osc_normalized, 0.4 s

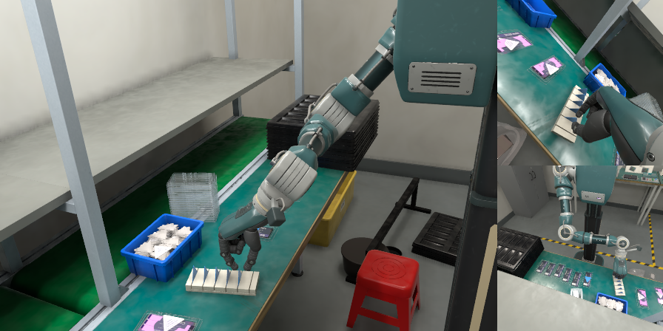R 353 282 53, 0 0 -100, 96 27 0, 2, tips 15 34 124, 16 59 125, 6 44 74, -10 40 66, -21 39 59. Base. Camera 9 900 598, 41 -81 -42, -90 -42 -6

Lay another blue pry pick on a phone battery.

[0.003, 0.001, -0.051, -0.003, 0.003, 0.000, 0.92, 0.004, 0.007, 0.004, 0.004, -0.004, -0.004, 0.000, 0.008, -0.002, 0.000, -0.002, -0.004, -0.002, 0.008, 0.000, 0.000, 0.000, 0.000]
